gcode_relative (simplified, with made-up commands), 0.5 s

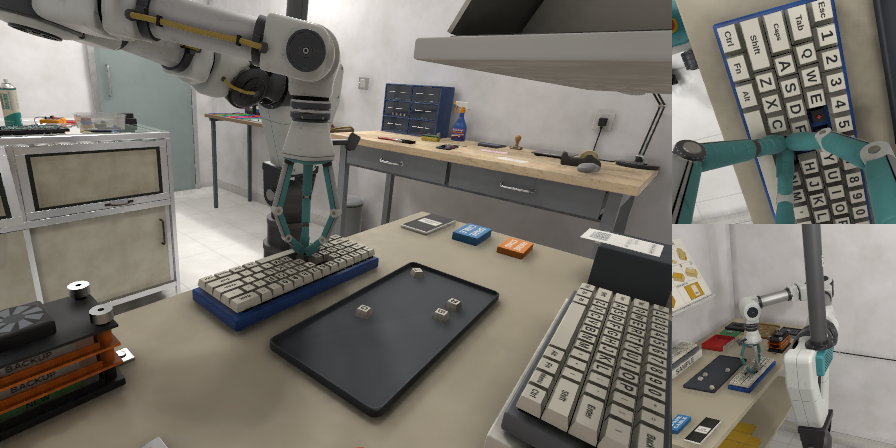R 381 -325 47, 0 0 -100, 69 -72 0, 0, tips 0 -4 199, 7 5 200, -5 4 199. Base. Camera 802 -766 300, -60 73 -33, 76 65 7

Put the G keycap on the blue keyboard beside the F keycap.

G91 G1 X61.1 Y-1.8 Z8.2 A-0.4 B0.0 C1.6 S24.6
M100 (thumb) 0.0 -15.6 -0.4
M100 (index) 12.2 6.0 0.5
M100 (middle) -12.5 7.4 0.6
